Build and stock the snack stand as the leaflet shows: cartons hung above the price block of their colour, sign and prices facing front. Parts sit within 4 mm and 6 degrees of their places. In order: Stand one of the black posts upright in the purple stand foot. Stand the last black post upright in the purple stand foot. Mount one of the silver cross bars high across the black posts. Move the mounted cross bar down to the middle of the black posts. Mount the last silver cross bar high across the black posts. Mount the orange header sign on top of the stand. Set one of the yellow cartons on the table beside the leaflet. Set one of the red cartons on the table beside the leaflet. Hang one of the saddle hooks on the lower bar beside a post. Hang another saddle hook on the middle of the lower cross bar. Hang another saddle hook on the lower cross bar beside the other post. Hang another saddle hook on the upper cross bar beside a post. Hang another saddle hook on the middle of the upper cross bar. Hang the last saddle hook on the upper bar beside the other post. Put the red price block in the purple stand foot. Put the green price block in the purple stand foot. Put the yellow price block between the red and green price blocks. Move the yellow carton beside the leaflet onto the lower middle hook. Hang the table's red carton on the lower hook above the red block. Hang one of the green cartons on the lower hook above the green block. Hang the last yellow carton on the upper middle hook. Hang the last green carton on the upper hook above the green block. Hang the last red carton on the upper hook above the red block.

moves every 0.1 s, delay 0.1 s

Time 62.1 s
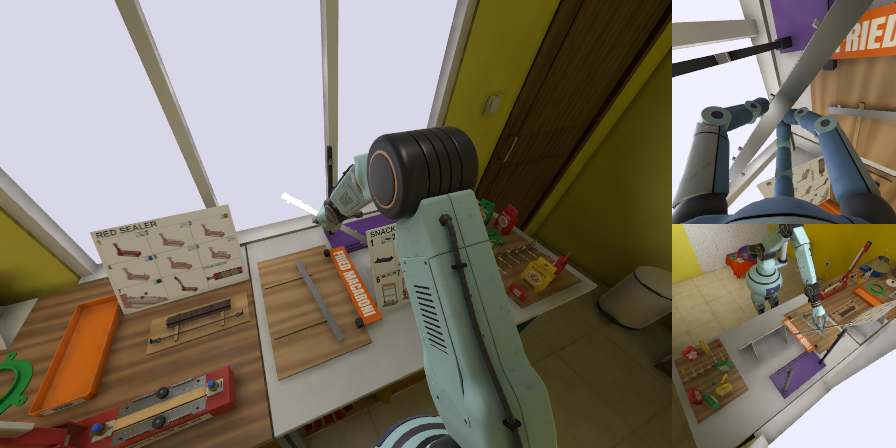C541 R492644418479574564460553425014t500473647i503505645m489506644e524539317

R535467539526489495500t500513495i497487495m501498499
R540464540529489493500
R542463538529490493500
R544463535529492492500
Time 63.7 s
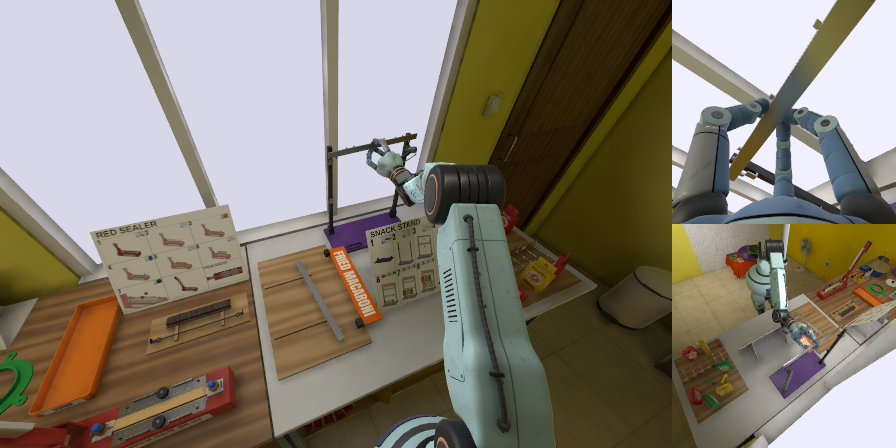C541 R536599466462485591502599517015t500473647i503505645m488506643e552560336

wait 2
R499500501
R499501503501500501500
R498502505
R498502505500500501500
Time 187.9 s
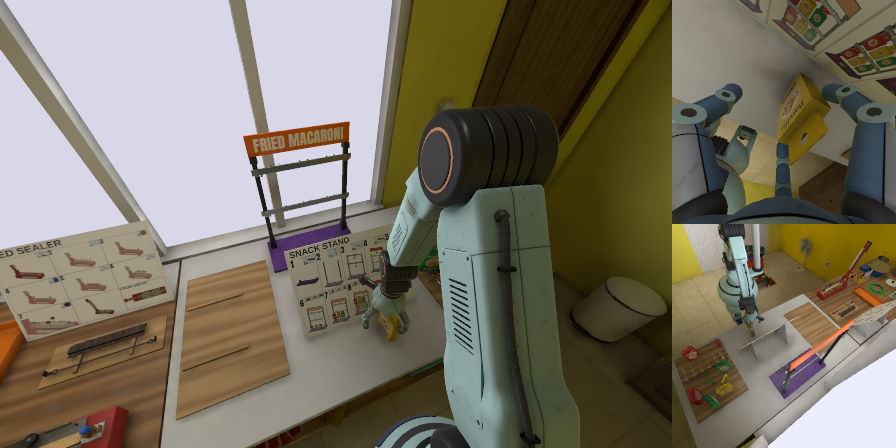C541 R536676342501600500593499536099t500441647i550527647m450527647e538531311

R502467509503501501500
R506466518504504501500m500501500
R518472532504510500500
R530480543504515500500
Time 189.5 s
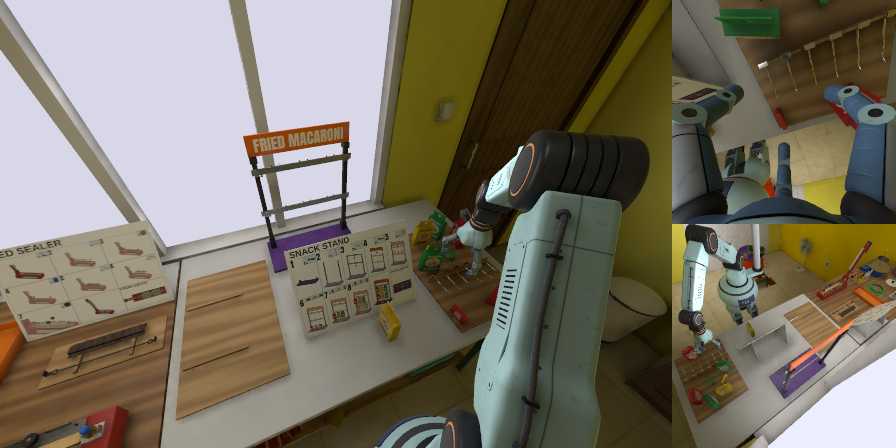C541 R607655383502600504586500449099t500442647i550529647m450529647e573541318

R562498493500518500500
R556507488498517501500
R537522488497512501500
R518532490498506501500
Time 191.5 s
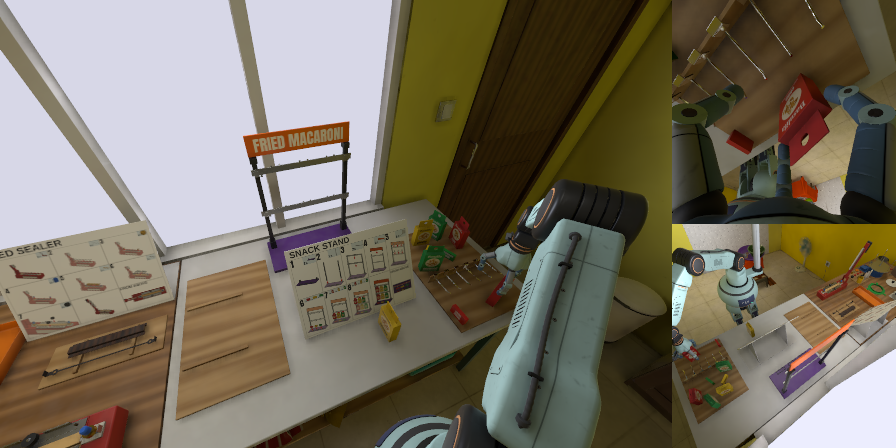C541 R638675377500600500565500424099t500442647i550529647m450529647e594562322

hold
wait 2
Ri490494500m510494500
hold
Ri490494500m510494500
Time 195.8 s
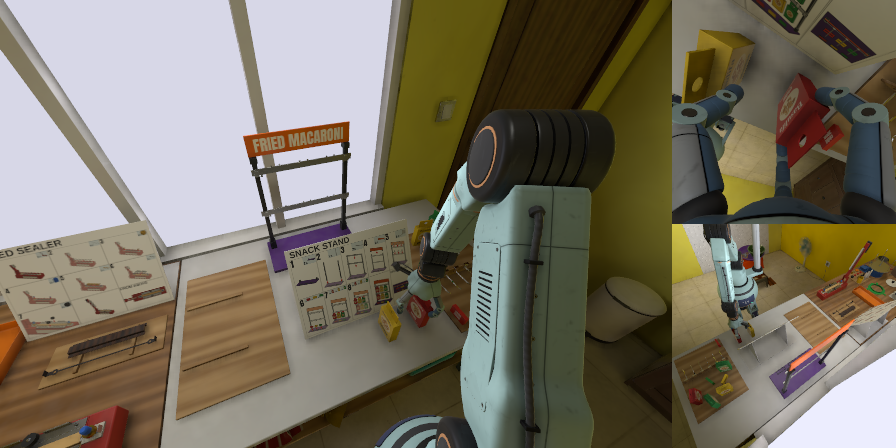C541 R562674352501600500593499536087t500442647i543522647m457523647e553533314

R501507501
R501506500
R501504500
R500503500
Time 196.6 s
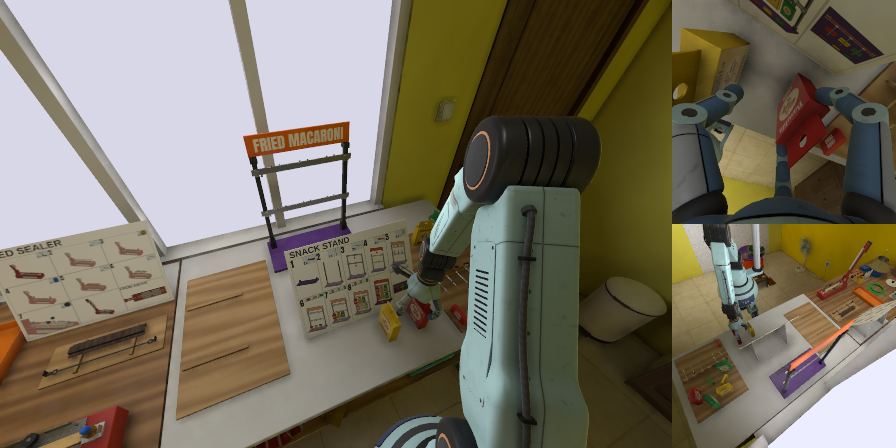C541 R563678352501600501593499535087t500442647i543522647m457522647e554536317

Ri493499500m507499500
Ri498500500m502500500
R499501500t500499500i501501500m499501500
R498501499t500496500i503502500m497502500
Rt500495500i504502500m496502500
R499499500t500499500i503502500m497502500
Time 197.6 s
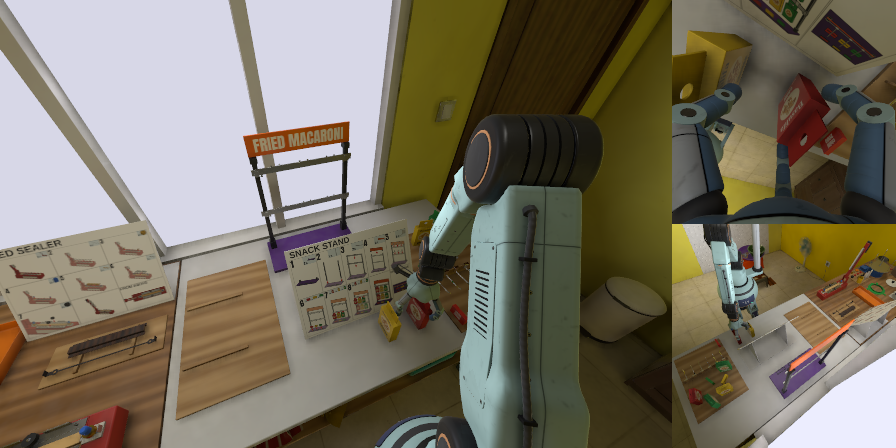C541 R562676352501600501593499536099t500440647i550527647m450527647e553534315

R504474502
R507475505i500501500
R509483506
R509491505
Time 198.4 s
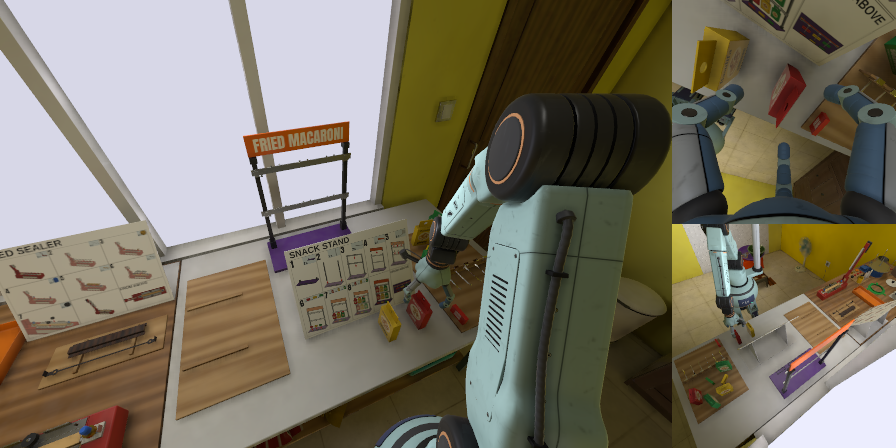C541 R566663354501600501593499536099t500442647i550529647m450529647e554528307

Rt500499500i502501500m499501500
Rt500493501i507504501m494504501
Rt500484501i514508501m487508501
Rt500481500i517510500m482510500
Rt500484499i514508499m486508499
Rt500490499
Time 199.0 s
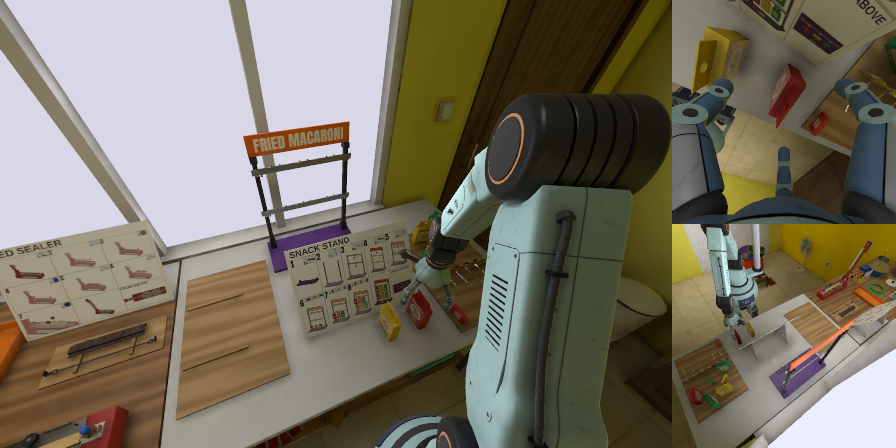C541 R566663354501600501593499536130t500427648i563536648m437536648e554528307

Rm497502499
Rt500499500
Rt500501500
R501499502501499499500t500513500i490494500m510494500
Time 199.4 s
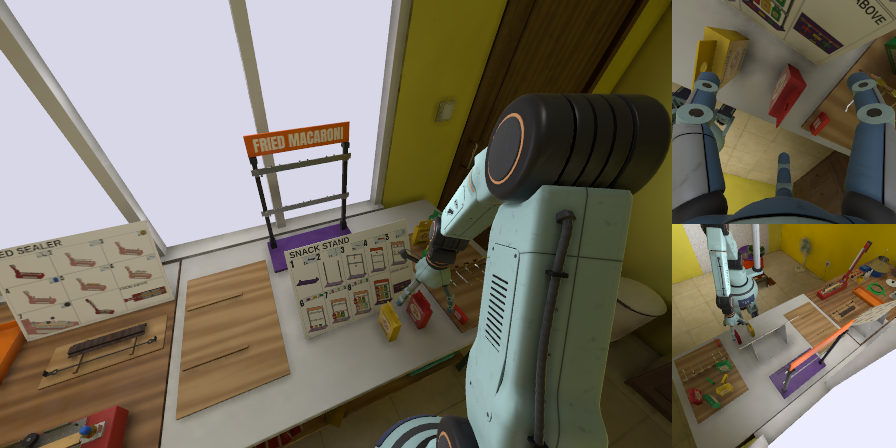C541 R566663354501600501593499536142t500417647i571541647m429541647e554528307

R503498504501497498500
R507494507503493497500t500510499i491495499m510495499
R513490512505488494500t500506499i491495499m509495499
R517488516506484492500t500506500i490495500m510494500
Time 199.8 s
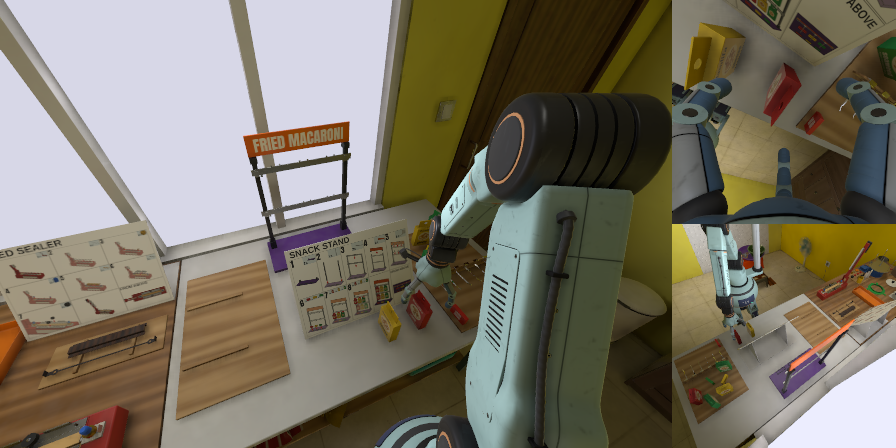C541 R567662356503600503591496541124t500430647i561535647m440535647e553527306

R518488518506482491500t500506500i490494500m511494500
R518488519505481491500t500506500i489494500m511494500
R518488519505481490500t500507500i490494500m510494500
R518488520505481490500t500508500i490494500m510494499
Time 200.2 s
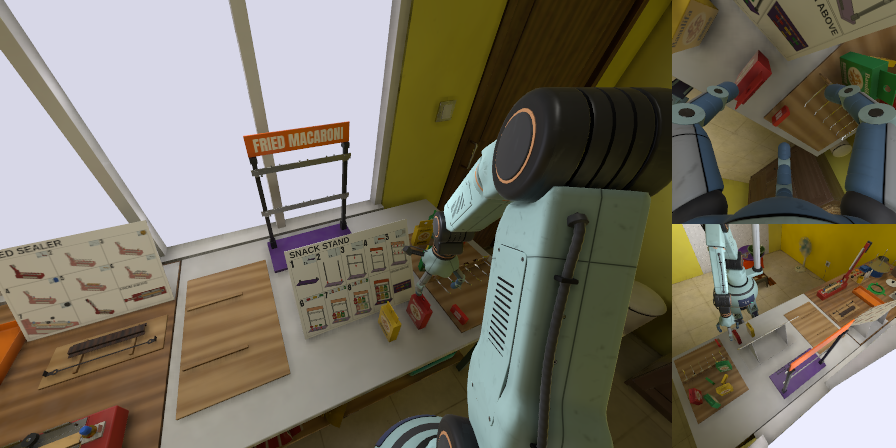C541 R575657364513598514576481562100t500437647i549528647m452528646e554526304

R517489519505480490500t500509500i490494496m510494496
R517489520504478489500t500509500i490494492m510494492
R517490521504478488500t500509500i488493487m512493488
R516491522504477488500t500510498i489494490m510494490
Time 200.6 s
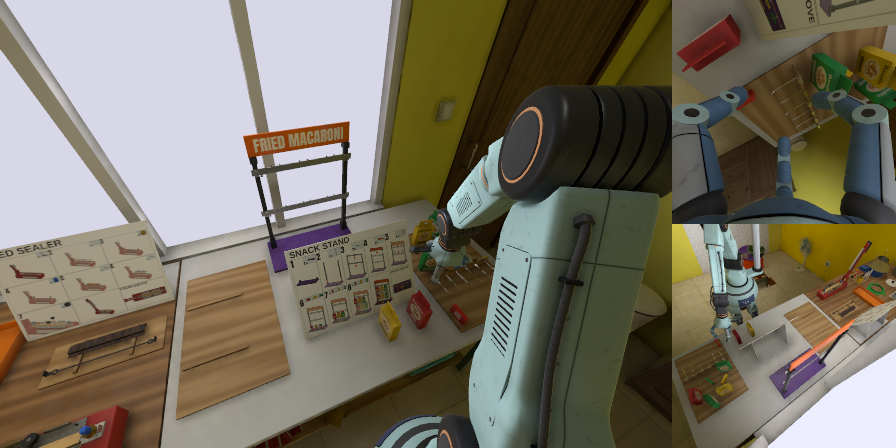C541 R583652373521594526550467580073t500448647i536520643m465520642e554525303

R516491522503475488500t500512492i490494494m510494494
R516492522502474487500t500512489i491495498m509495498
R516493522502473486500t500512488i489493499m511494499
R515496522501472486500t500510493i490494500m510495500
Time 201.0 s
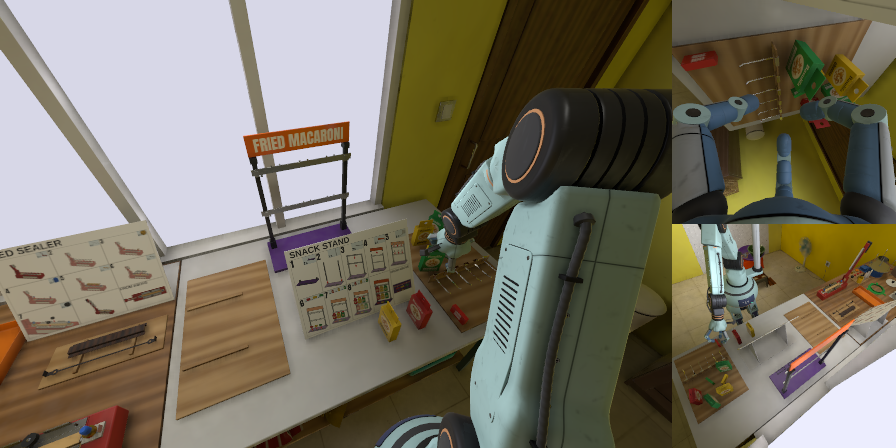C541 R590648383526589538511458590043t500463640i523513633m477513633e556526304

R514498521500471486500t500508497i495497500m504497500
R513499519499471486500t500506500i497498500m503498500
R512502517499470486500t500505500
R511504515498471487500t500504500
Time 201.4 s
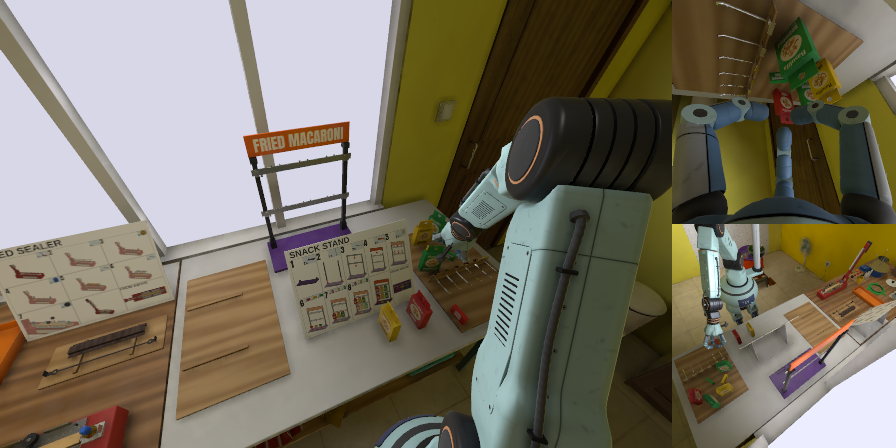C541 R596647392524583549463461584023t500474633i514508633m485508633e560529308

R510508512497471487500t500507500
R510510509497470488500t500506500
R510514505496470488500t500506500
R510516502496470489500t500501499i497499499m502499499
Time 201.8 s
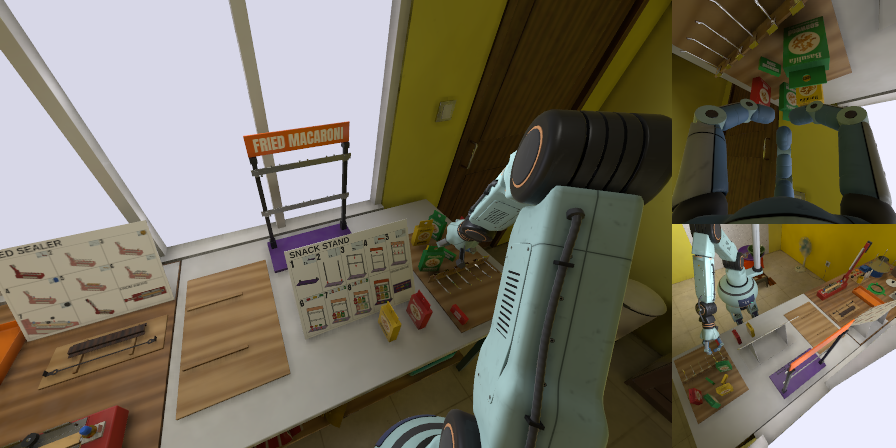C541 R600651397516582555424474560017t500481633i514507633m487508633e566533311

R509519498495470489500t500503497i494497496m506497496
R510521494495470490500t500502500i500501500m501500500
R510523490494471491500i502501501m498501501
R510524488494473493500
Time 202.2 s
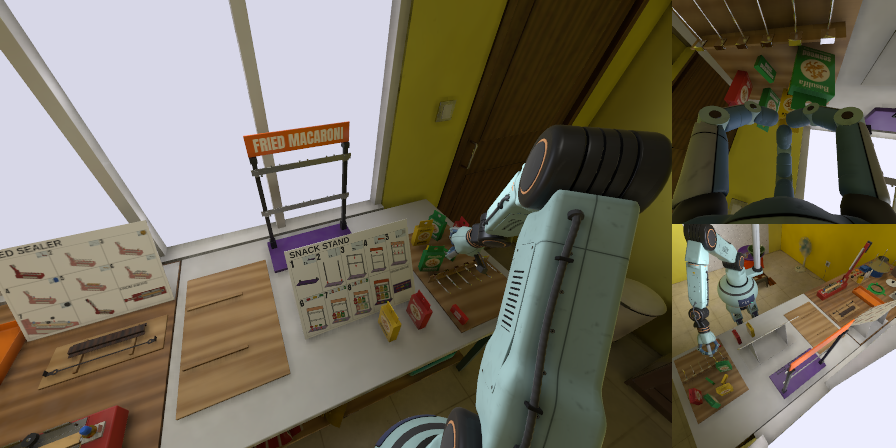C541 R604659396504584554403492521009t500485631i510506631m490506631e573539315

R510524486495476494500
R509523484495478495500
R508523483495481497500
R506523484495484498500
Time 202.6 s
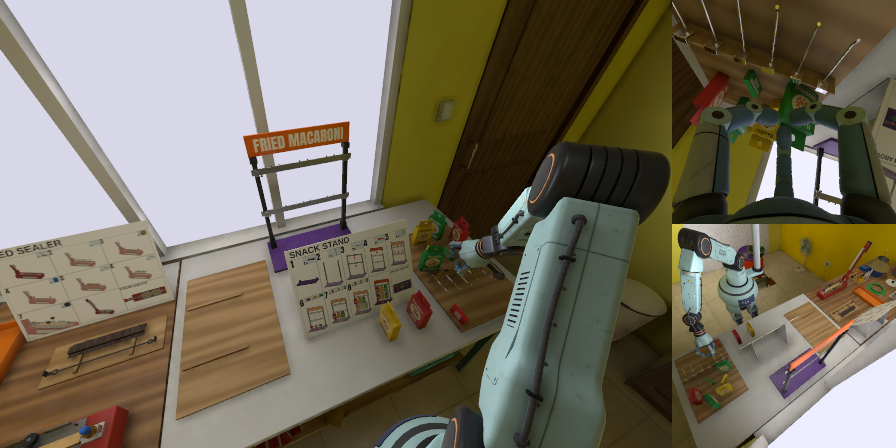C541 R607669390493588547401501483013t500485633i513507633m487508632e581545317

R504525485495488499500
R502527488496492500500
R500530493497496500500
R499528496
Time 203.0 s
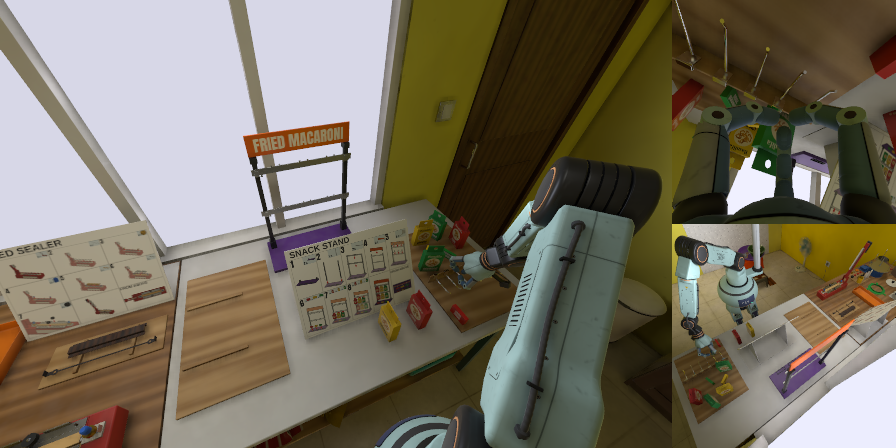C541 R609680384486591539406501465013t500485633i513507633m487508632e586552320

R499520499
R500510500500500500500
hold
hold
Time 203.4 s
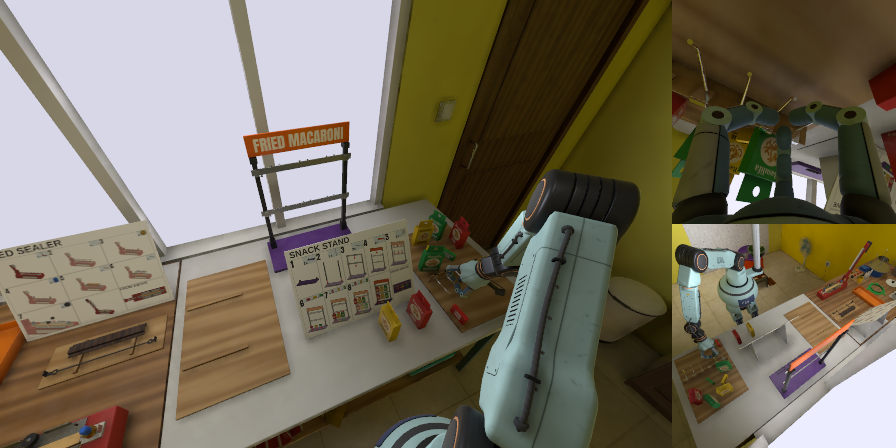C541 R609689383486592537407500464013t500485633i513507633m487508632e588558323

hold
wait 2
R501504499
R501509499500500501500
R501511500
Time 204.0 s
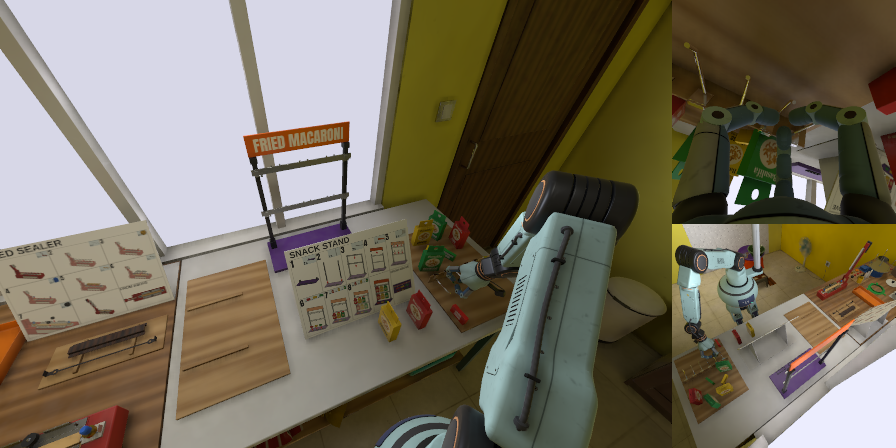C541 R609690382485592537407500464013t500485633i513507633m487508632e589558323

R500510500
R500507500
R500504500
R500502500
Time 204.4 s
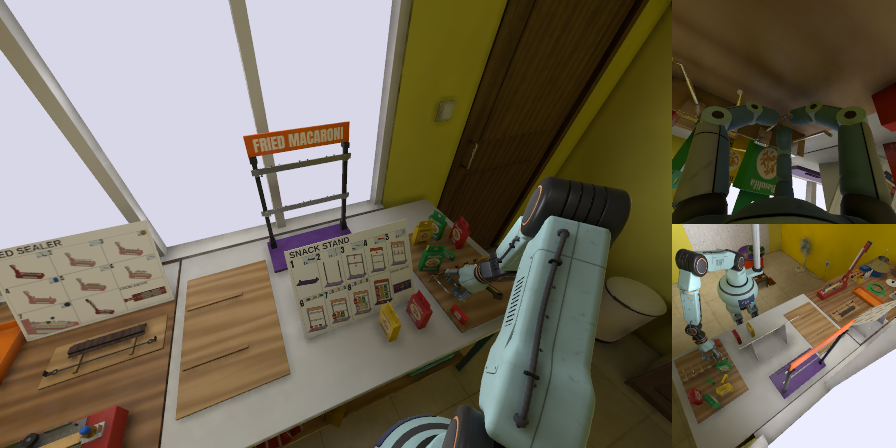C541 R609694382485592537407499464013t500485633i513507633m487508632e590561325

hold
hold
Rt500505500i496498500m504498500
hold
Rt500505500i495497500m504498500
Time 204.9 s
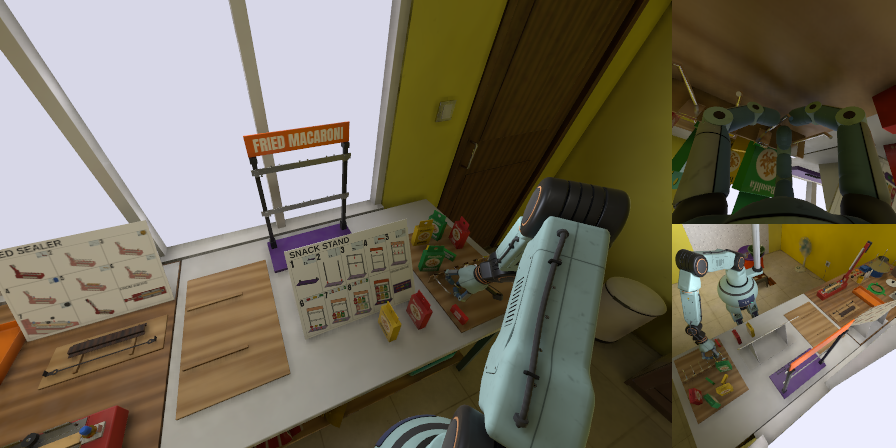C541 R609694382485592537407499464010t500488633i511507633m488507633e590562325

Rt500500499i500499500m504497500
Rt500499499m504497500
Ri501500499m505497499
Rt500501500i499499499m501499499
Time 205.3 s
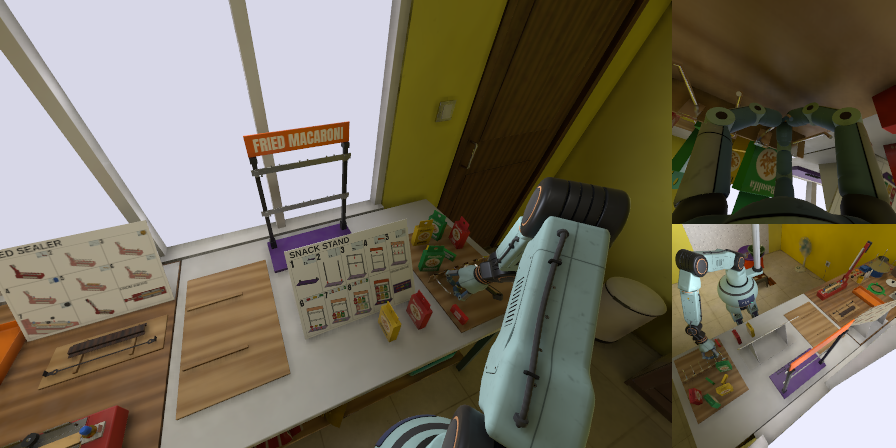C541 R609694382485592537407499464005t500488633i510506633m493505633e590562325

Rt500504498i495497497m503498497
Rt500507496i492495495m505496495
Rt500507495i491495493m507495493
Ri493495494m507495494
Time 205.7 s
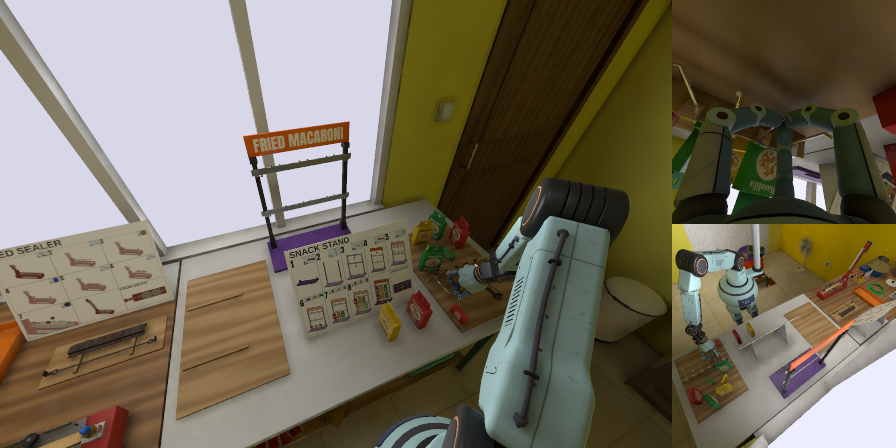C541 R609694382485592537407499464002t500490632i508505632m494504632e590562325

hold
hold
R500500499502500501500
R500500499505500502500
R500500499506500502500
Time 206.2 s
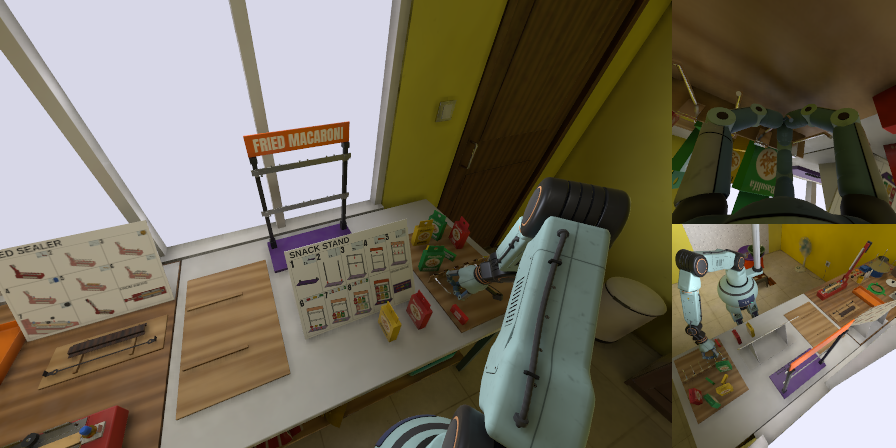C541 R609694382484591538407499464001t500490632i508505632m494504632e591562325

R500499500505500502500
R500498500
R501497500t500505498i494495496m505495496
R501497500t500504498i495496497m504495497
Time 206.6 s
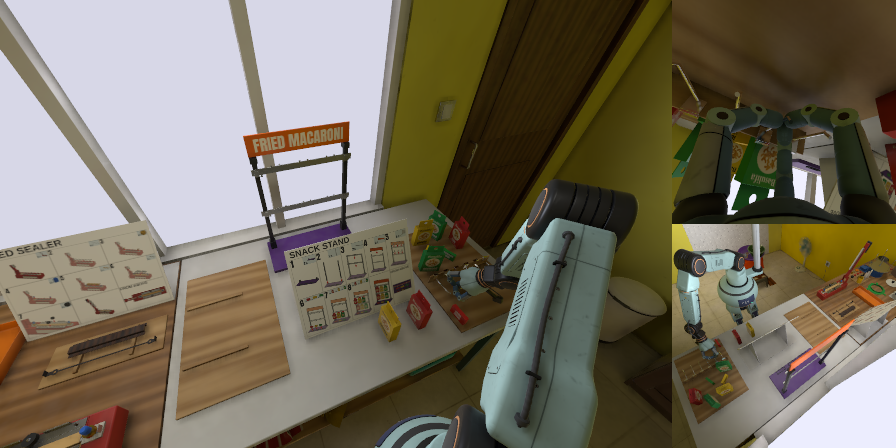C541 R609694382482588544407499464001t500490632i508505632m494504632e592562324

R500497500
R500497500i495495496
hold
hold
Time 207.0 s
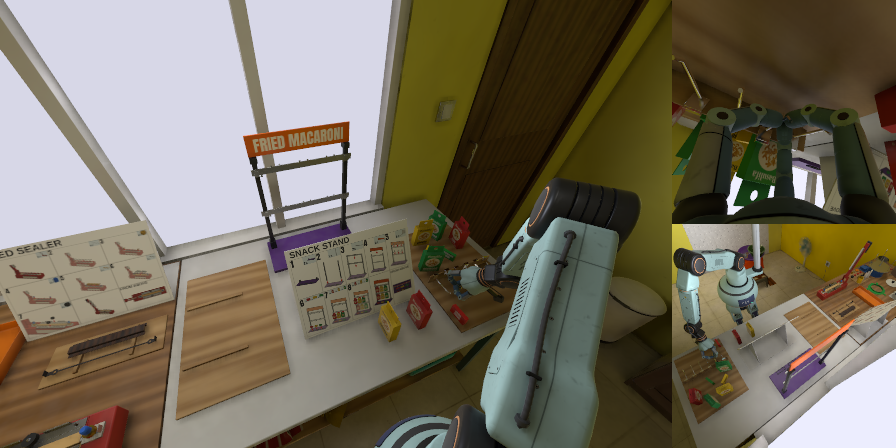C541 R609692382482588544407499464001t500490632i508505632m494504632e592561323

hold
R500498500499500499500
R500495500
R500493500
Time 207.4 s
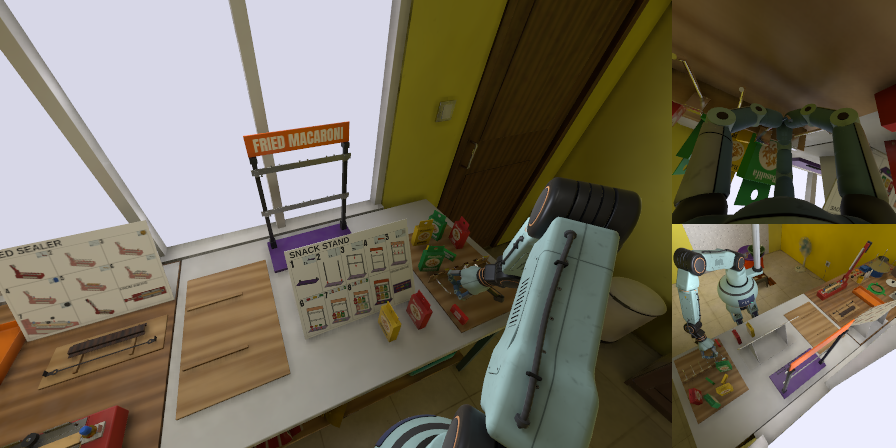C541 R609692382482588544407499464001t500490632i508505632m494504632e592561323

R500492500
R500491499499500500500
R500491499
R500492500
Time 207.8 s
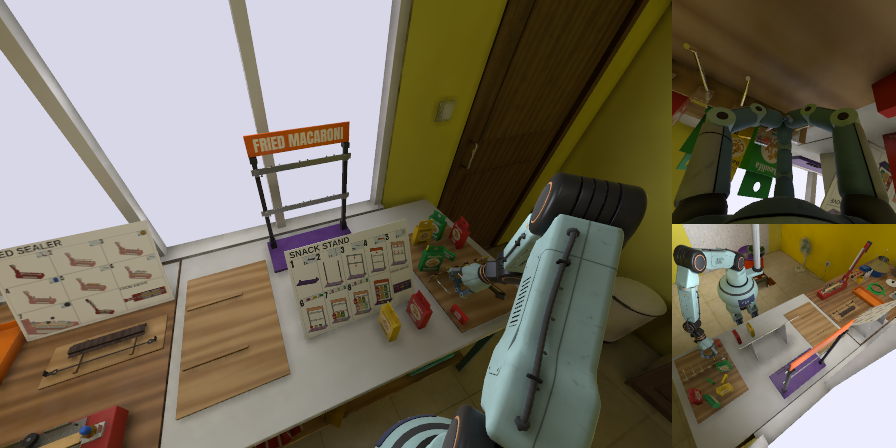C541 R609689382483589543407500464001t500490632i508505632m494504632e591558322

R500495500
R500497500
hold
hold
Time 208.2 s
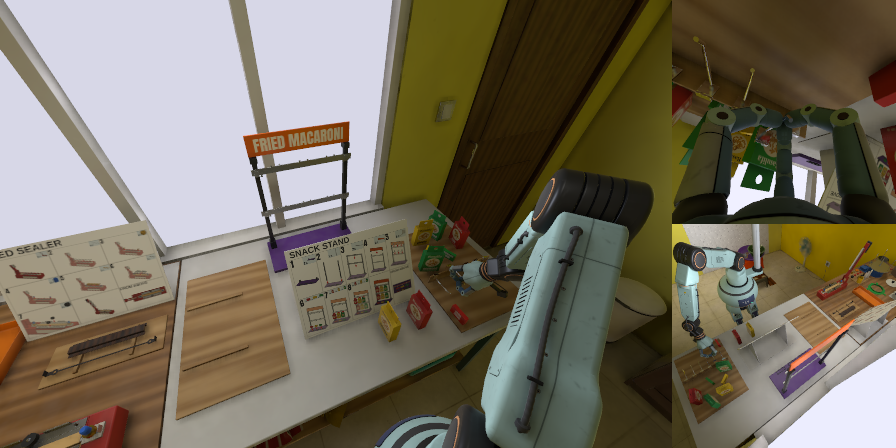C541 R609686382483589543407499464001t500490632i508505632m494504632e590556321

Rt500505497i496495496m503495496
hold
hold
R500496500
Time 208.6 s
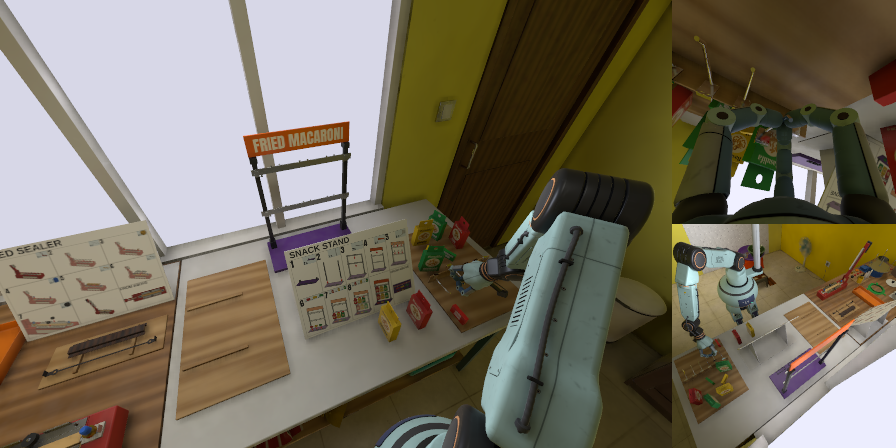C541 R609686382483589543407499464001t500490632i508505632m494504632e590556321

R500488501501500500500
R502472505503500497500
R502457510505501494500
R497448517507502490500
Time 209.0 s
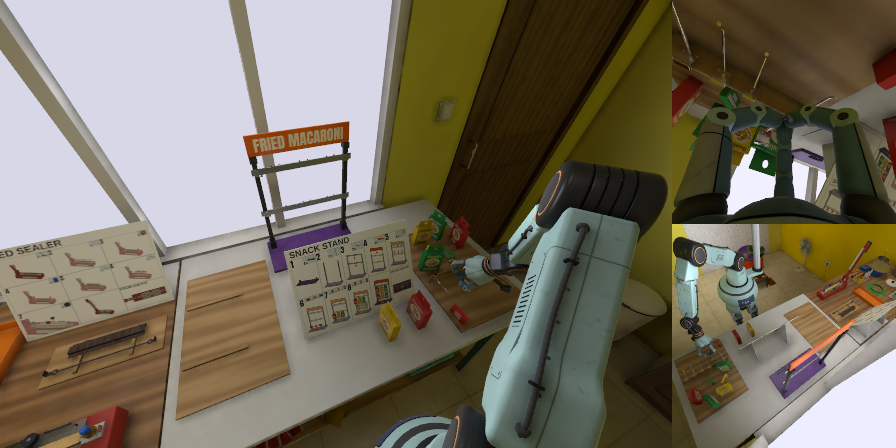C541 R609677384486588545407503464001t500490632i508505632m494504632e588552319

R491446525508503488500
R483448531509505488500
R476453534509506489500
R470457534508505492500
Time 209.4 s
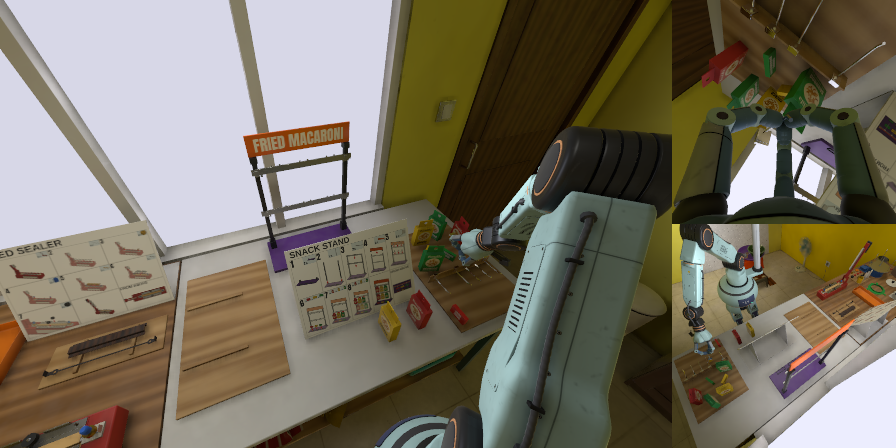C541 R605655395503583556407523471001t500490632i508505632m494504632e575538313

R466461532508505495500
R460464531507505497500
R456468528506504498500
R451471525505503500500
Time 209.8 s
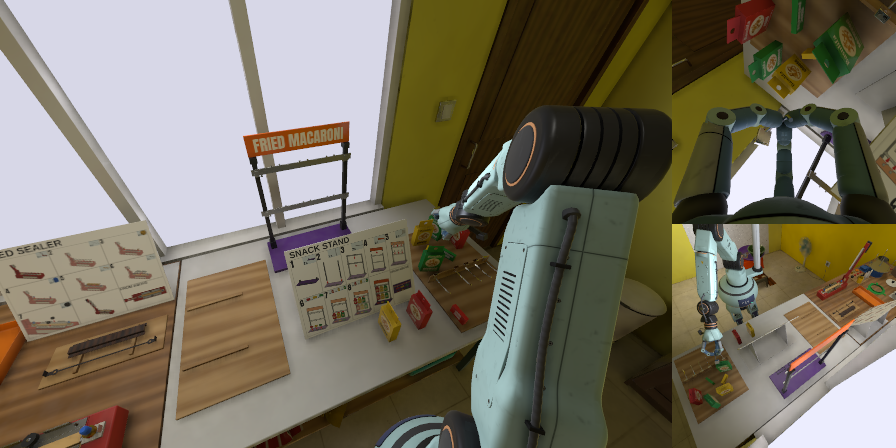C541 R590639409514576564407533481001t500490632i508505632m494504632e562531310

R447474523505503502500
R443479519503503503500
R440482516501502504500
R438486512500500506500
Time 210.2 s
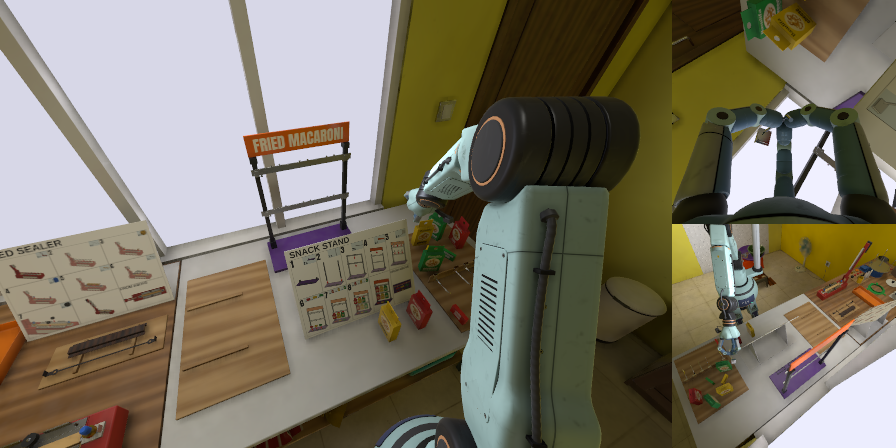C541 R566628418515572567406532487001t500490632i508505632m494504632e550529309

R436490508499499507500
R436495504498499506500t500506496i496494495m503494496
R435498501497498506500
R434501498496497507500
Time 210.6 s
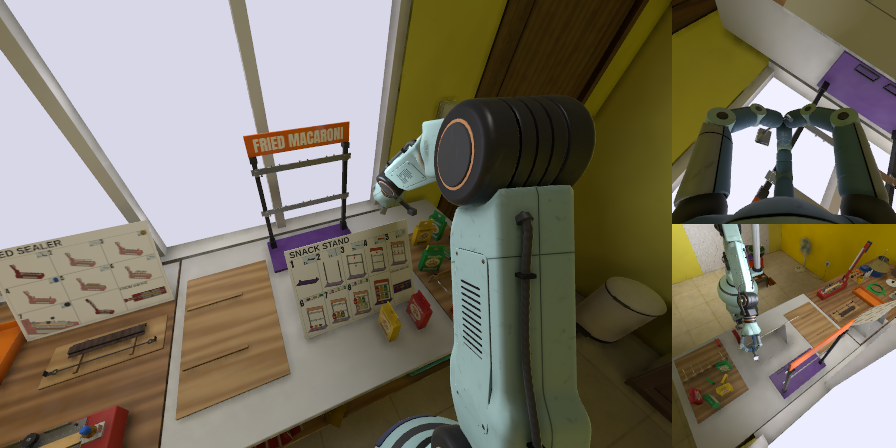C541 R539625421509575566404523486001t500490632i508504632m494504632e541529308

R435503496496496507500t500505497i496495496
R437505494495496506500i495494496
R436507491494496506500t500506496i494493495m504493495
R436510489494495506500i496494495m503494495
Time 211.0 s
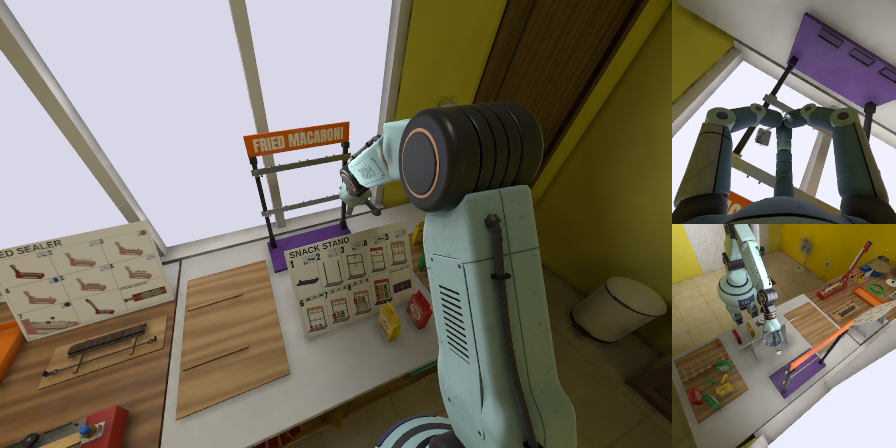C541 R510626419499580561403513480001t500489632i508504632m494503632e532531309

R438512488494494505500i495494495m504494495
R439515486494493504500t500507496i494493494
R440517486494493504500
R440521487493493504500m505493495
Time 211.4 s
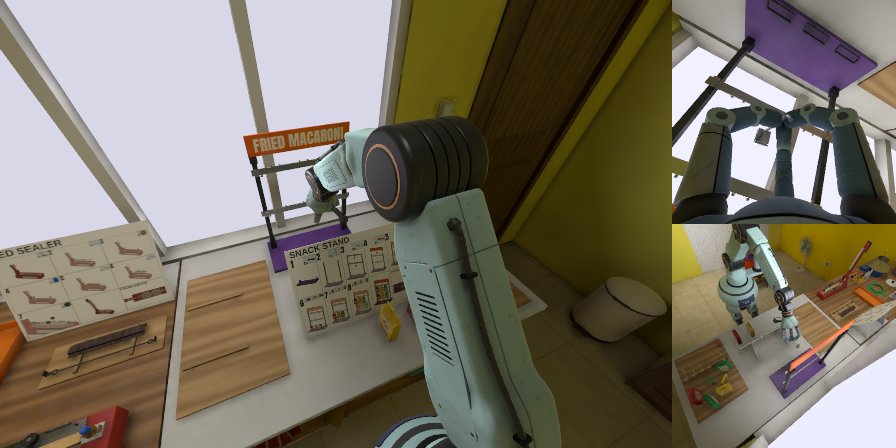C541 R483632414489584553404505471001t500489632i508504632m494503632e522535311

R442523491494493504500
R449523503497494504500
R457521515501496504500
R470515524504497504500
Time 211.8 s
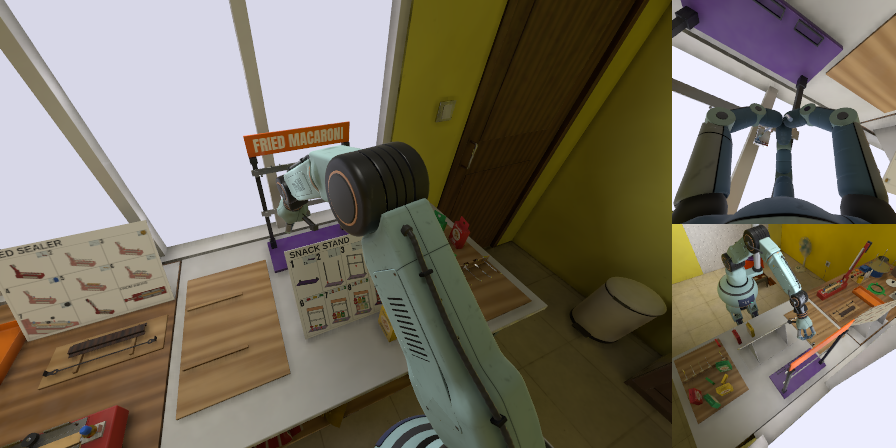C541 R460641412480587546407498463001t500489632i508504632m494503632e512544316

R482510528506499503500
R492505522506500502500
R497503513504500502500
R500500506t500506497i496494496m503494496
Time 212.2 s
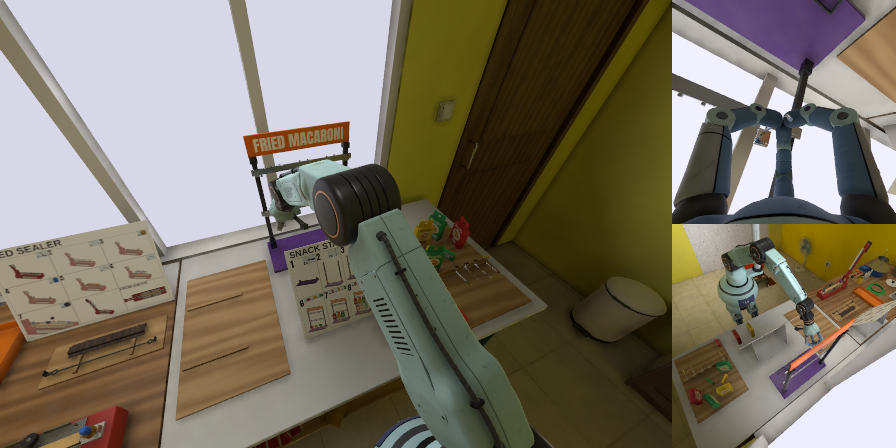C541 R452645422476583551408497461001t500489632i508504632m494503632e506555322

Rt500505497i497495497m502496497
hold
hold
Rt500506497
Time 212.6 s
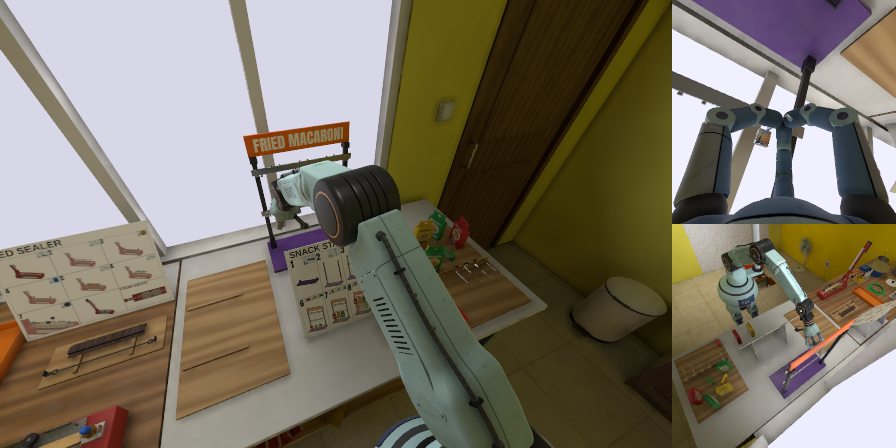C541 R452645423476582552408497461001t500489632i508504632m494503632e507556323

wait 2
R502502504500500501500
R505504507
R504506506500500501500
R501506503
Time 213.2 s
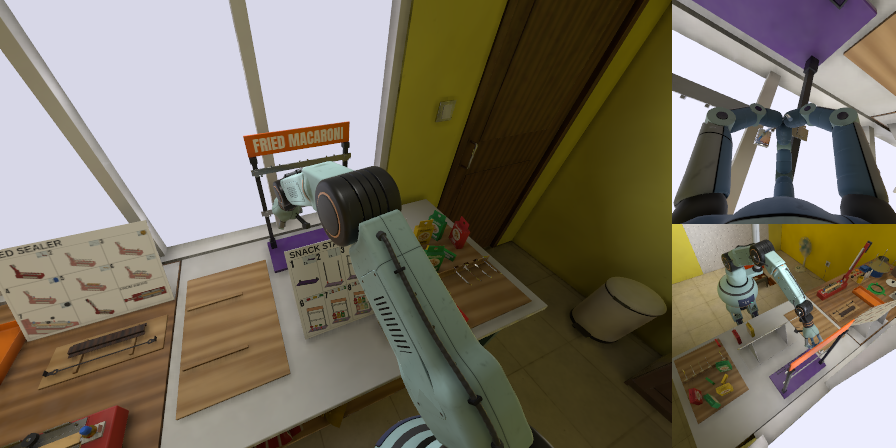C541 R453646425475582552408496461001t500489632i508504632m494503632e507557324

R499505501
R499504500
R499503500
R500501501
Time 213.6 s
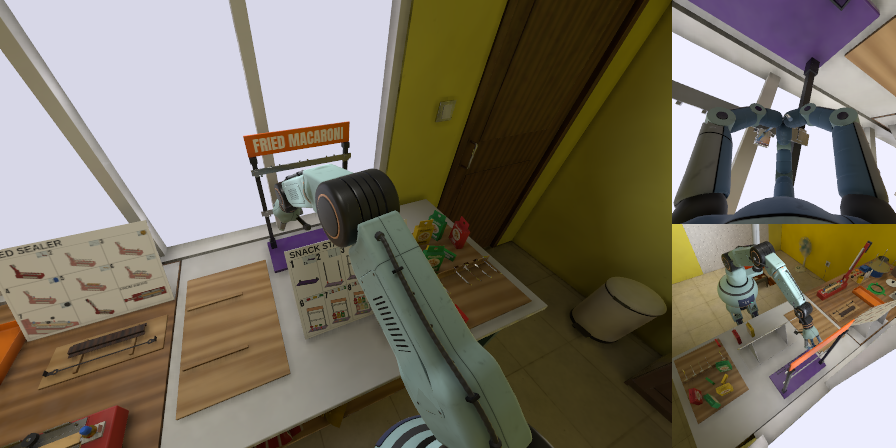C541 R453649425474582552408496461001t500489632i508504632m494503632e507558325

R499500503
R499500503
R498501503
R499500503499499500500
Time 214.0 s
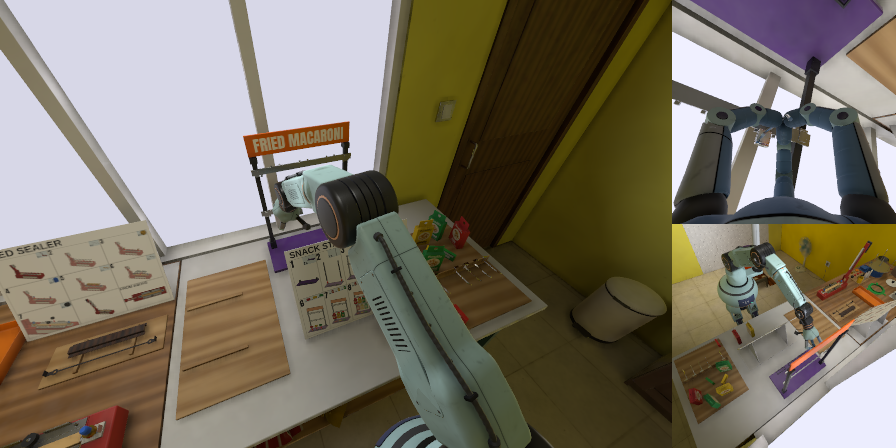C541 R453649426474582552408496461001t500489632i508504632m494503632e507559325

R500498503495498498500
R501496502491498496500
R499494501489501496500
R498494500488504495500
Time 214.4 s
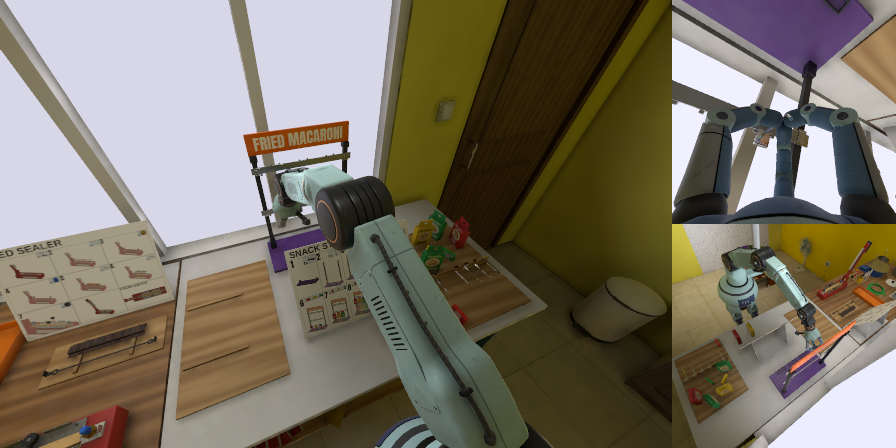C541 R452648427477587543408495460001t500489632i508504632m494503632e506563327

R499496500489502495500t500506496i495494495m504494496
R501499499491499496500t500507495i495494494m504494495
R502502499495499498500i494494494m505493494
R501504499t500506496i496494495m503494495
